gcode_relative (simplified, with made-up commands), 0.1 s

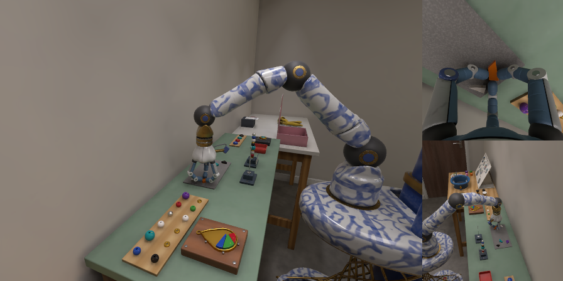R 588 67 13, 1 -1 -100, -13 99 -1, 16, tips 0 -16 133, 14 9 133, -13 7 132. Base. Camera 397 710 405, 24 -92 -32, -97 -25 1

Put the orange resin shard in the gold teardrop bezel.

G91 G1 X0.0 Y0.0 Z0.3 A0.0 B0.0 C0.0 S0.9
M100 (middle) -0.8 0.7 1.6
